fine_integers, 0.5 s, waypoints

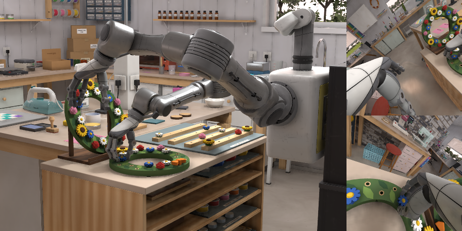R 650 201 899, 0 0 -100, 47 88 0, 27, tips 15 29 134, 27 71 135, 6 72 135, -11 47 60. L 524 498 1151, 0 0 -100, -100 0 0, 104, tips 9 10 133, 25 -112 135, 6 -113 135, -11 -113 131. Base. Camera -546 1704 1421, 53 -82 -19, -84 -54 1
65042,20063,89897,-7662,-30447,25,2653,1501,2875,13371,2667,7132,13483,593,7163,13478,-1092,4684,6023,52418,49818,115080,22195,-22194,-17,10370,877,992,13309,2488,-11246,13485,649,-11257,13531,-1134,-11320,13130,0,0,0

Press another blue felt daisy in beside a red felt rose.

64877,19246,93565,-7650,-30472,-50,3371,1502,2575,13359,2564,7470,13489,594,7601,13476,-1092,4534,6373,52345,49786,115139,22218,-22211,-6,10370,877,991,13309,2491,-11246,13485,653,-11257,13531,-1134,-11320,13130,-7,76,-1
